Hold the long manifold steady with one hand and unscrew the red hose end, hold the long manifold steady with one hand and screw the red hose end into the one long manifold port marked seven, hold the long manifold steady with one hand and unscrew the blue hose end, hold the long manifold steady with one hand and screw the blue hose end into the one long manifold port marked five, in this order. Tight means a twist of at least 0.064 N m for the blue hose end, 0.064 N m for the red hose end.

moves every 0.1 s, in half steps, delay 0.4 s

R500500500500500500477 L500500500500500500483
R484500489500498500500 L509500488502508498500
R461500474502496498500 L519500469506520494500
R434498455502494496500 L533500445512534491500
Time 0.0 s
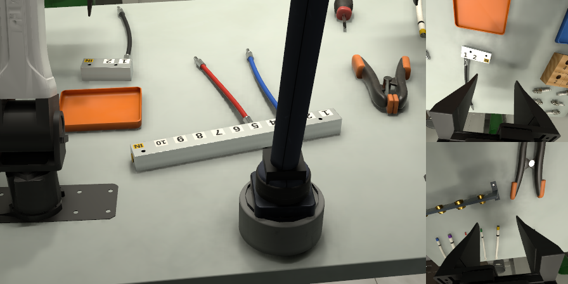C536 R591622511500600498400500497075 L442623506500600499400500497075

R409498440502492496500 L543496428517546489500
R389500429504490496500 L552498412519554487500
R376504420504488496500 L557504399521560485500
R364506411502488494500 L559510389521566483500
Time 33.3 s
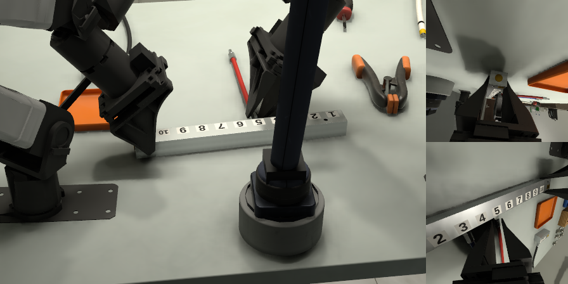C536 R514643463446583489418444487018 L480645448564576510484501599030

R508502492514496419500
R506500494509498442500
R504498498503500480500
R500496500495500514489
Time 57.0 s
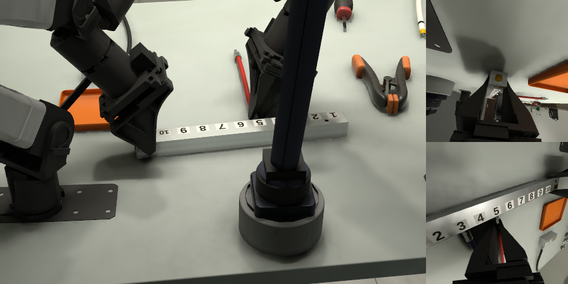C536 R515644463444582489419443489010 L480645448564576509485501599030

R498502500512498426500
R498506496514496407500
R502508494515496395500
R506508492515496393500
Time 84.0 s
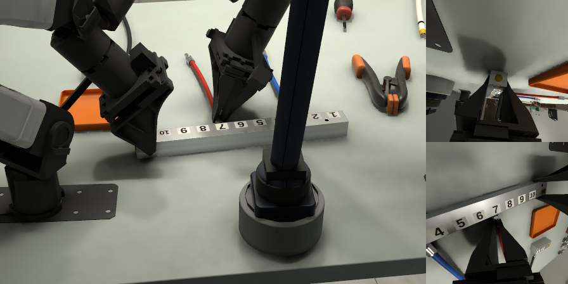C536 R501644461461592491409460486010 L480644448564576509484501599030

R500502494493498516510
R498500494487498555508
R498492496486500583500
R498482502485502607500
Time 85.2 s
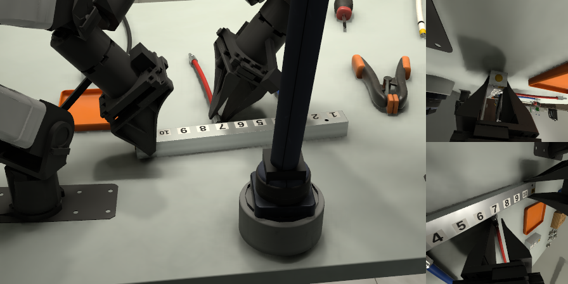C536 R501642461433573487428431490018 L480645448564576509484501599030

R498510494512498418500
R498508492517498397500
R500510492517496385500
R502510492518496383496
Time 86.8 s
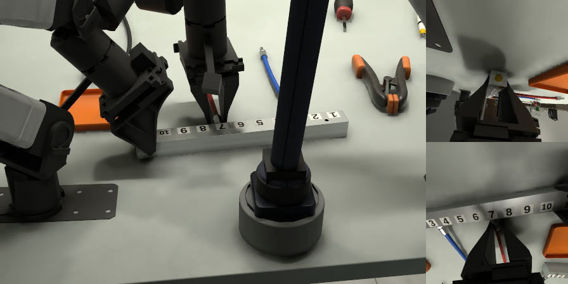C536 R502645460494600494401493484018 L480645448564576509484502599030

R508500494489498562500
R504498498494498536500
R502500498
hold
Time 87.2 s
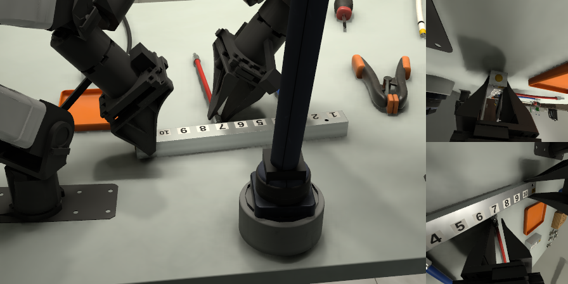C536 R501643462433573487428431490018 L480645448564576509484501599030

hold
R500500496502500490489
R498498494507498474500
R496498496511498446500
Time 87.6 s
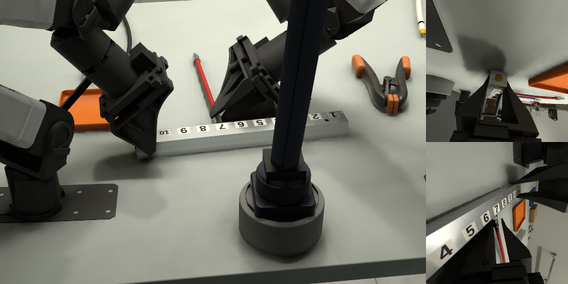C536 R501642461416551484450414492018 L480644448564576509484501599030

R498504494514498419500
R500508492517498393500
R502510492520496381496
R504510490520496381500
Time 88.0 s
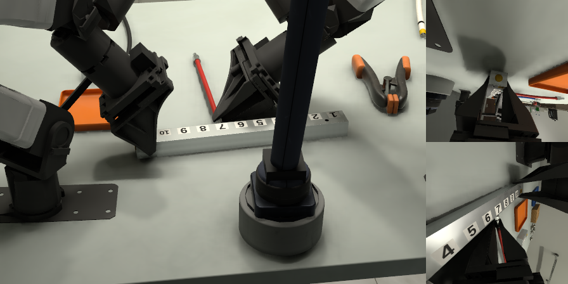C536 R501643461419556484445417492010 L480644448564576509484501599030

R506510490517496389500
R504508490512496408500
R504506490509496436500
R502502492501496478500
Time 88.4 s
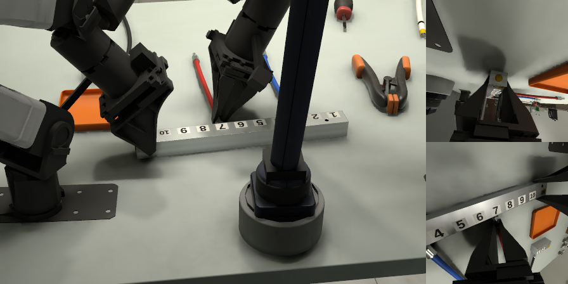C536 R501644461453588489413452487010 L480645448564576509484501599030

R498498496495498518510
R494496496489498556508
R494494494486498585500
R498488500483498609500
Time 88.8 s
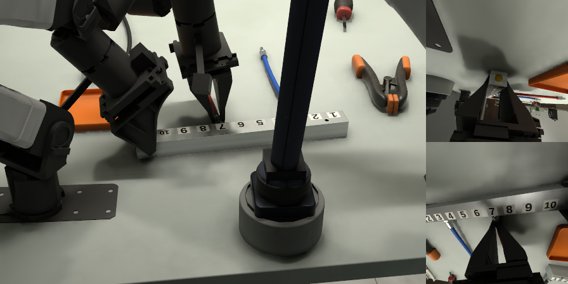C536 R502644461516599499402516485010 L480644448564576509484501599030

R502482502482500621500
R504484500482500619500
R506488496485500609500
R508496494486498587500
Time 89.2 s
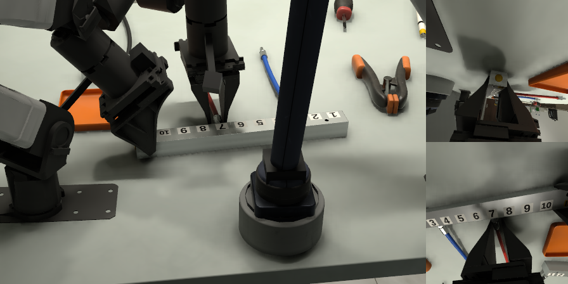C536 R502644460494600495401493485018 L480645448564576509484501599030

R508500494489498560500
R502494496499498522500
R496494498507498486489
R500502496510498448500
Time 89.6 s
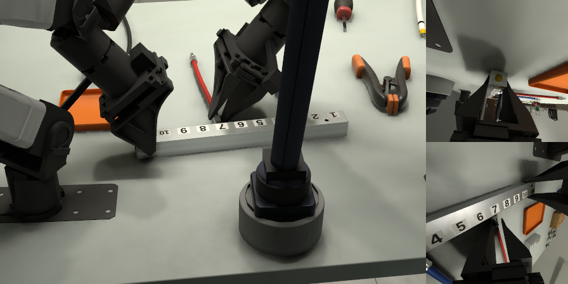C536 R501643461431571487429430490018 L480645448564576509484501599030

R500504492512498418500
R502510492515498393500
R504510490518498381496
R506510490518496379500
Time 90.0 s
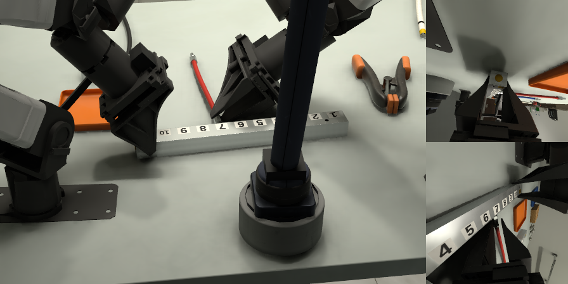C536 R502643461419556485444417491011 L480644448564576509484501599030

R506510490517496387504
R504508490512496408500
R504508490509496434500
R502504492501496476500
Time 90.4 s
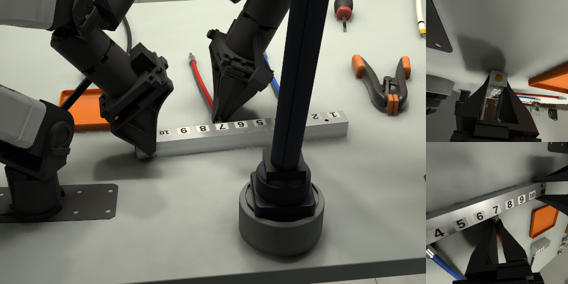C536 R501644461460591491410459487010 L480645448564576509484501599030

R500500494493498518510
R496498494487498555508
R496492496486500585500
R498482502485502609500
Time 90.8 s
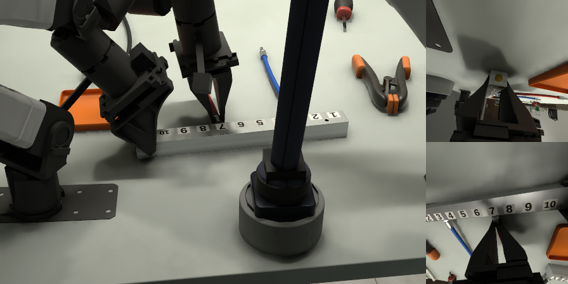C536 R502644461516599499402516485010 L480644448564576509484501599030

R500480502484502621500
R504484498484500619500
R508490494485498607500
R508496494486498585500
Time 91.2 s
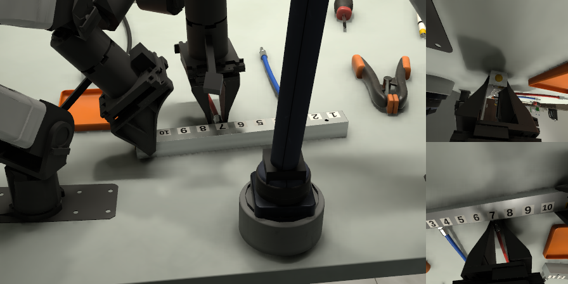C536 R502645460494600494402493484018 L480645448564576509484501599030

R508498494489498560500
R500492498499498524500
R496494498507498486489
R498504498511498446500
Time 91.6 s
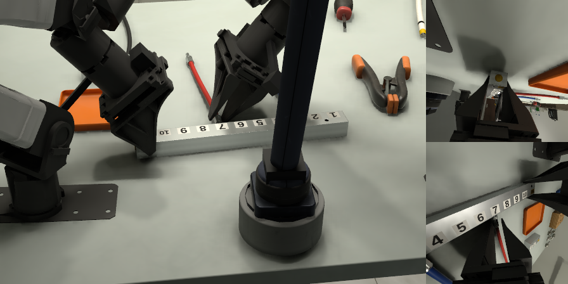C536 R501643461431571487430430490018 L480645448564576509484501599030

R498508494512498416500
R500510494517498395500
R502510492520496381500
R504510492520496381496
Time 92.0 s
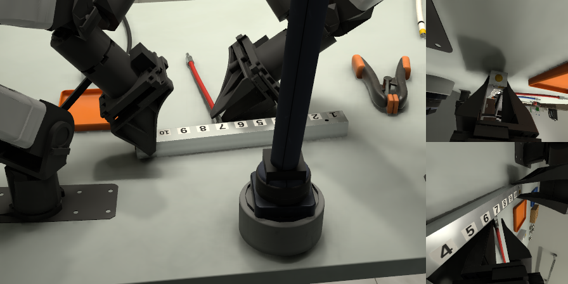C536 R501642461418556485445417491014 L480644448564576509484501599030

R504510492517496389500
R502508492514496411500
R502508492509496436504
R502504494501496478500
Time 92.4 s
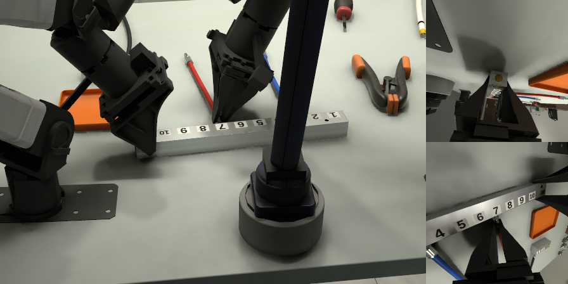C536 R501644460461592490409460487010 L480645448564576509484501599030

R498500496495496518510
R494498494489496556508
R496492498486500585500
R498484504485502609500
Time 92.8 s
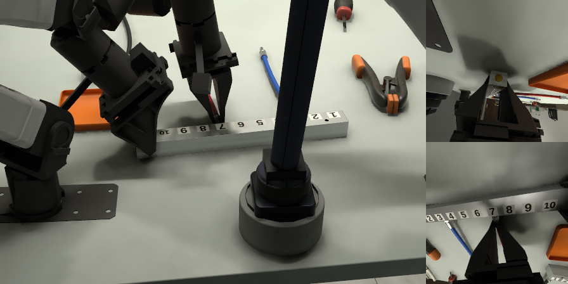C536 R502644460516599499402516485010 L480644448564576509484501599030

R502480504484502621500
R506482500484500619500
R508488494483500609500
R508496494486498585500
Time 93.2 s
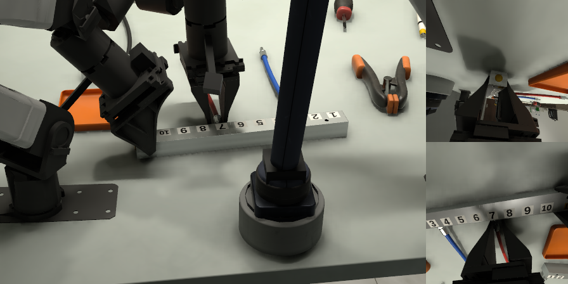C536 R502645460494600494402493484018 L480645448564576509484501599030

R506500496489498564500
R504498498494498538500
hold
R504504496
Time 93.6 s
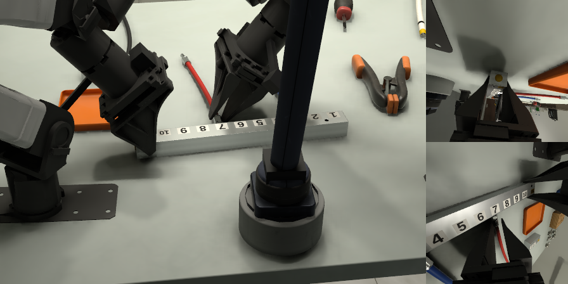C536 R501642461431572487429430490018 L480645448564576509484501599030

hold
R502504498498500498489
R500498498501498488500
R494492498505496474500
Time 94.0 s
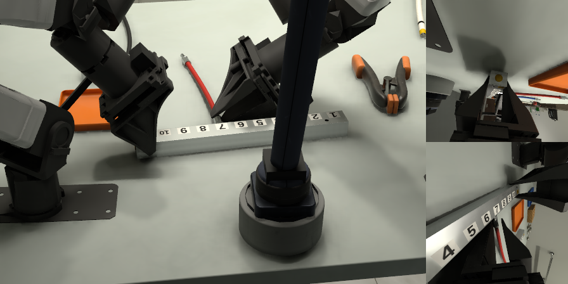C536 R502642461414549484452413492018 L480645448564576509484501599030

R496498496511498444500
R496504494516498417496
R498508492519496393500
R502510492520496379500
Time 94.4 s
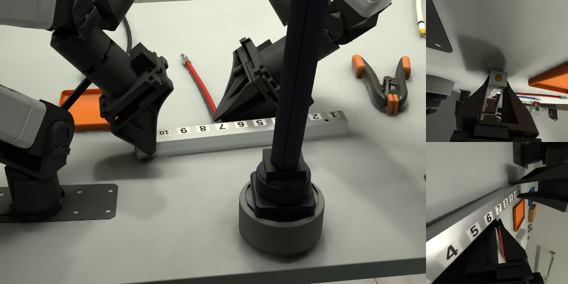C536 R502643461415551484450414493010 L480644448564576509484501599030

R504510492520496377500
R504510492519496387500
R504508492514496409500
R504508492509496434500
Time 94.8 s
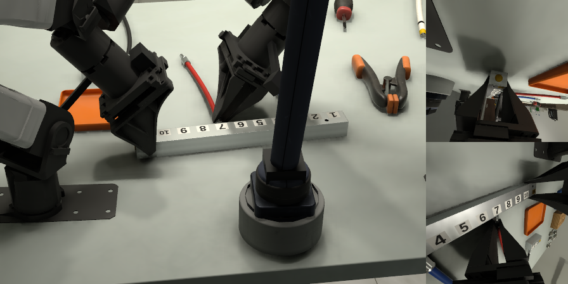C536 R501643460444582487419443488010 L480645448564576509484501599030

R502504492503496476500
R500500496495496518510
R496498496489498558508
R496496494486496587500
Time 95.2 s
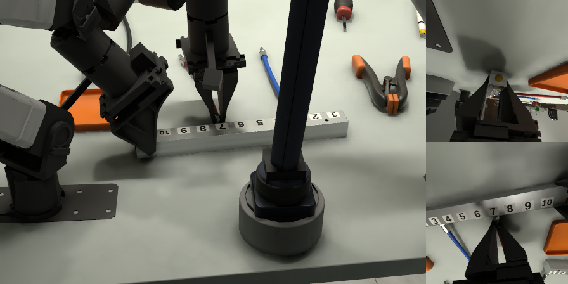C536 R502644460501600496401500485010 L480644448564576509484501599030

R498490498483500609500
R500484502482500621500
R504484502482500619500
R506486496485500609500
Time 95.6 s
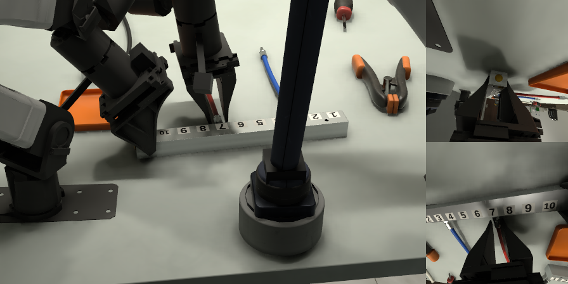C536 R502644460507600496401506485020 L480644448564576509484501599030

R508492494486498587500
R508498494489498562500
R502494496499498524500
R496494496507498486489
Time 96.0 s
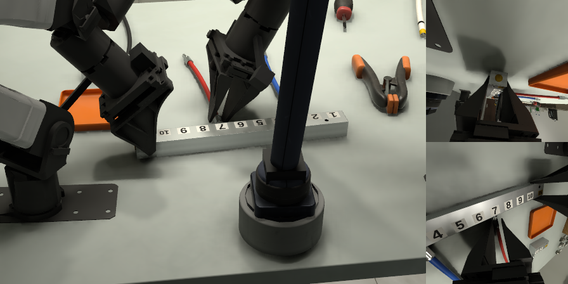C536 R501643461443581487420441489018 L480645448564576509484501599030

R498504496511498446500
R498508492512498416500
R500510490517498393500
R502512490520498379500
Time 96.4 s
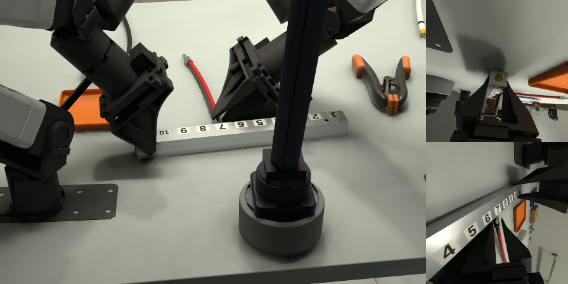C536 R501642461416552483449414492018 L480645448564576509484501599030

R504512490520496379496
R505512488517494387504
R504510490514494409500
R504508490509496434500
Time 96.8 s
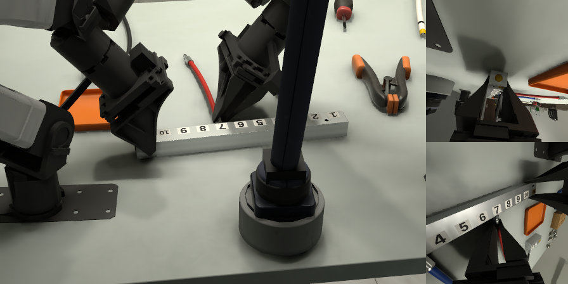C536 R501643461444582487419443488010 L480644448564576509484501599030

R502504492503496476500
R498502496495496516510
R496500496489498556508
R498492496486498585500
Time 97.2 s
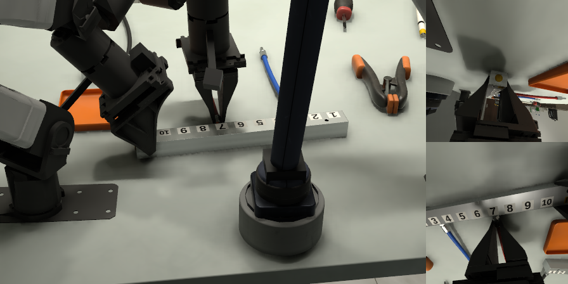C536 R502644460500600496401500485010 L480644448564576509484501599030

R500482502483502611500
R500480502482502621500
R504484498482500621500
R506490494483498611500
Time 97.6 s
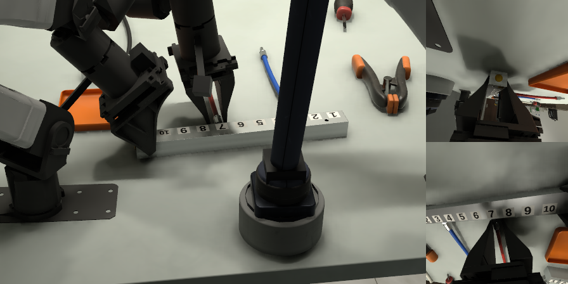C536 R502645460507600496402506484018 L480644448564576509484501599030

R508496492486498587500
R508498492489498562500
R502492496499498524500
R496494498507498486489
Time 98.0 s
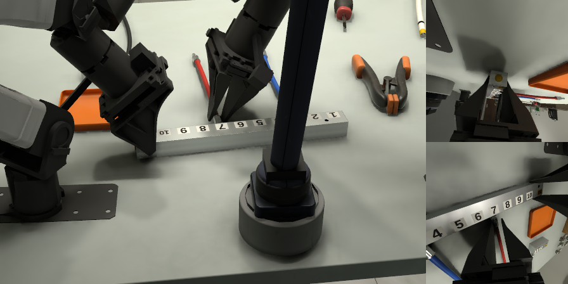C536 R501643461443581488419442489018 L480645448564576509484501599030

R498502496511498446500
R498504494512498416500
R500508492517498393500
R502508492520498381500
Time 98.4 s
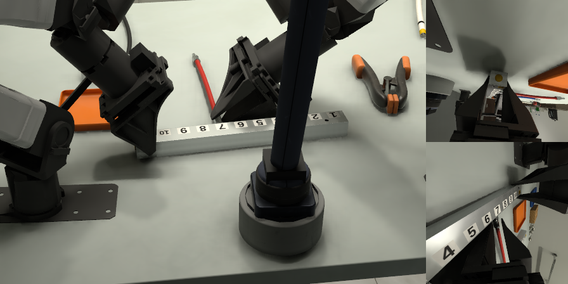C536 R501642460416552483449414492018 L480645448564576509484501599030

R504510490520496379496
R504510490517496387500
R504508490514496409500
R502508492509496436500
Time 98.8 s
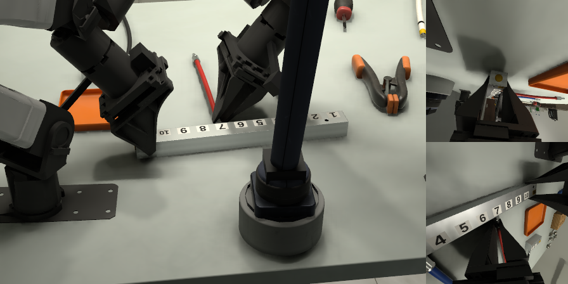C536 R501643460445582488419443488010 L480645448564576509484501599030

R502504494501496478500
R498502498495498518510
R494500496489498558508
R496496496486498585500
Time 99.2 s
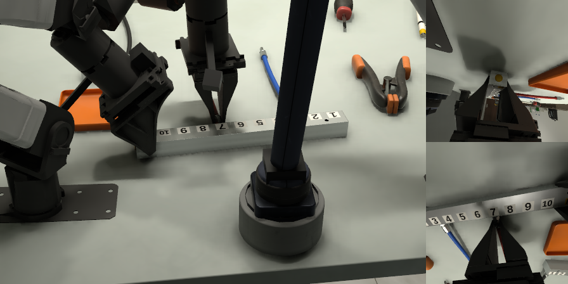C536 R502644460507600497401507485010 L480645448564576509484501599030

R500486502483500609500
R502482502482502621500
R504484498482502619500
R508488494483500609500
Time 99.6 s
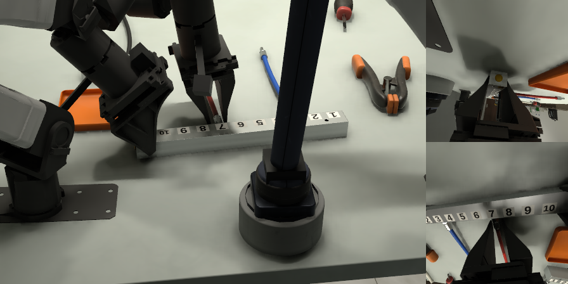C536 R502645460507600496401506484018 L480644448564576509484501599030

R508494494486498587500
R508500494489498566500
R504500496494498540500
hold
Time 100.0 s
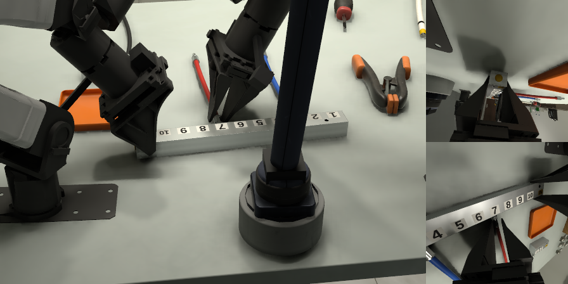C536 R501643461443581488419442489018 L480645448564576509484501599030

hold
hold
R500502496503498484489
R498498496508498466500
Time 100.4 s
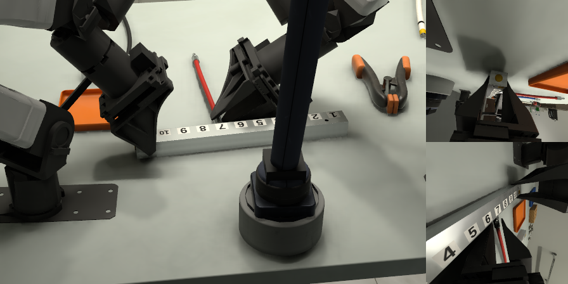C536 R502643461414549483452413493018 L480645448564576509484501599030

R498500498511500438500
R500504496514498415500
R502508494517498393500
R504510494522498379496
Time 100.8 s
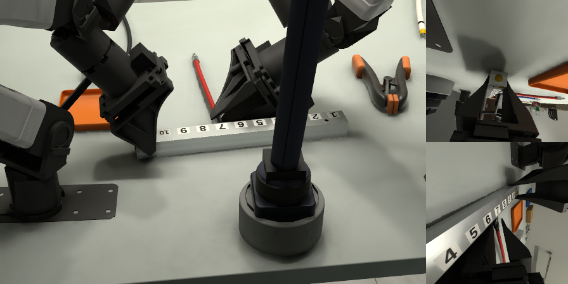C536 R501643460414548483452412492016 L480644448564576509484501599030

R506510492522496377500
R506510492519496387500
R504508492516496409500
R502506492511496434500
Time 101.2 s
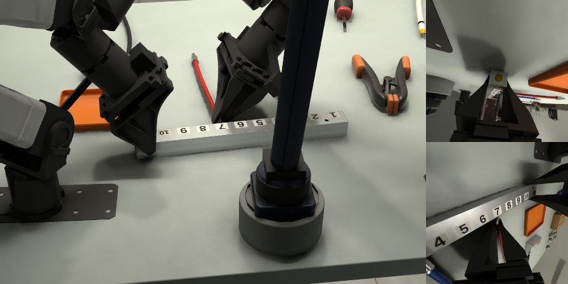C536 R501644460444582487419442488010 L480645448564576509484501599030

R500502494503496476500
R498498498495498518510
R496496498489498558508
R496492498486498587500
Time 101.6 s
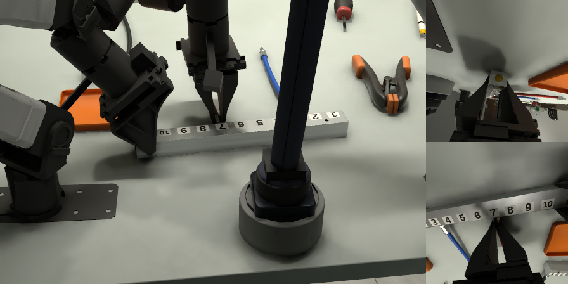C536 R502645460507600497401506485010 L480644448564576509484501599030

R498486502485500609500
R498482502482502623500
R502484500482500621500
R506488496483500611500
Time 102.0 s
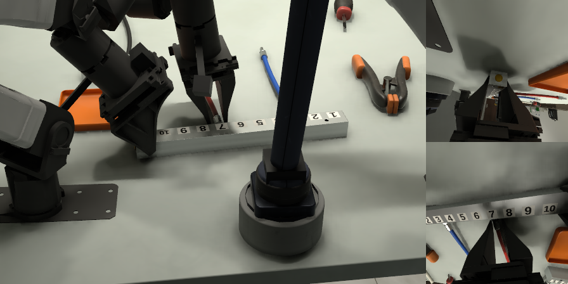C536 R502645460507600496401506484018 L480644448564576509484501599030

R510494494486498587500
R510498494489498562500
R504494496499496524500
R496494496507496486489
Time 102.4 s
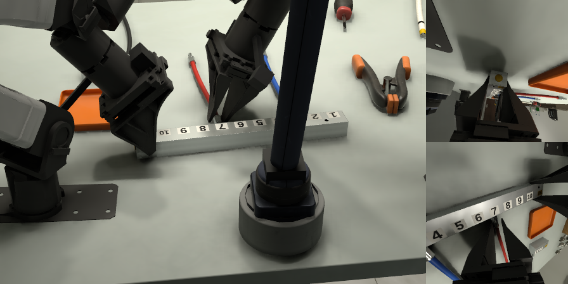C536 R501643461443581488420441489018 L480645448564576509484501599030

R498504496511498446500
R500508492512500414500
R500510490517498393500
R504512490520498379500
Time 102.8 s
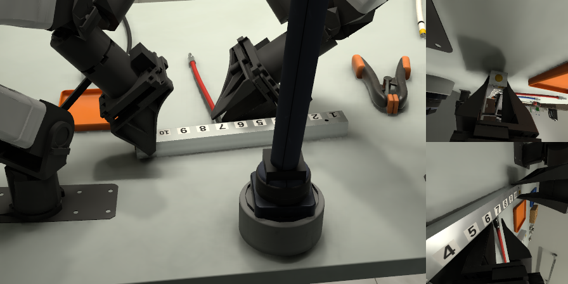C536 R501642460416552483449414492018 L480645448564576509484501599030

R506512490520496379496
R506510490517496387500
R506510490514496409500
R504508490509496434500
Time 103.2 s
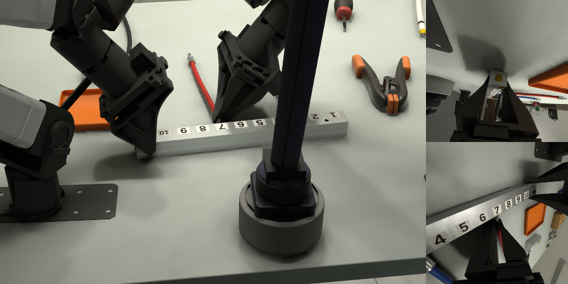C536 R501643460444582488419443488010 L480644448564576509484501599030

R502504492501496476500
R498500496495498516510
R496500496489498556508
R496494494486498585500
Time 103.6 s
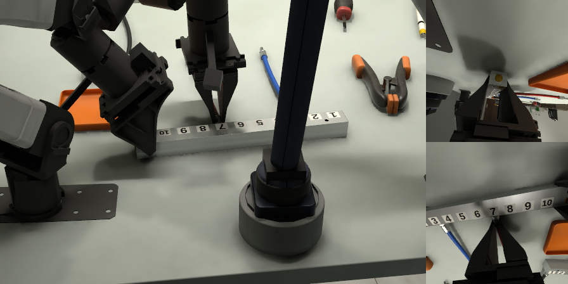C536 R502644460507600497401506485010 L480644448564576509484501599030

R500486500483500609500
R502482502482502621500
R506484498482500619500
R506488494483500611500
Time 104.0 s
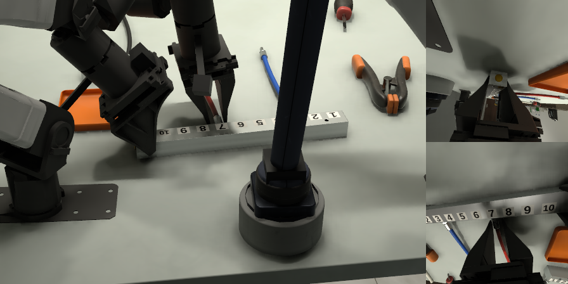C536 R502645460507600496401506484019 L480644448564576509484501599030

R508494492486498587500
R508498494489498562500
R502494496499496524500
R496494496507496486489
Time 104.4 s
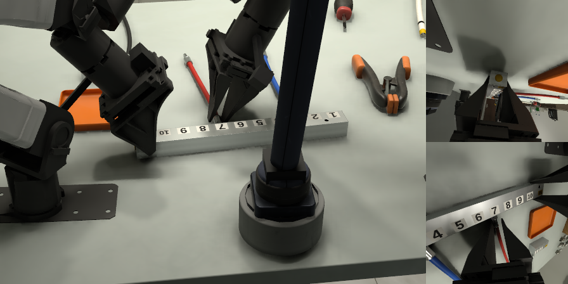C536 R501643461443581488419442489018 L480645448564576509484501599030

R500502496509498446500
R500508494512500414500
R500508492517498393500
R502510492520498381500
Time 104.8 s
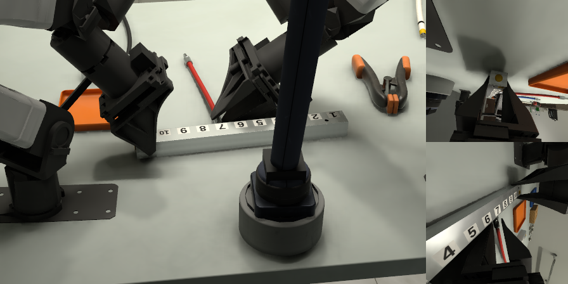C536 R501642460416552483449414492018 L480645448564576509484501599030

R504510490520496379496
R504510490519496387500
R504508490514496409500
R504506492509496434500
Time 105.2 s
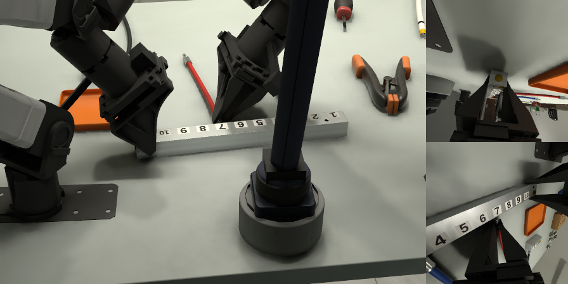C536 R501643460445582487419443488010 L480644448564576509484501599030

R502502494503496476500
R498500496495498518510
R496498496489498558508
R494496494486498587500
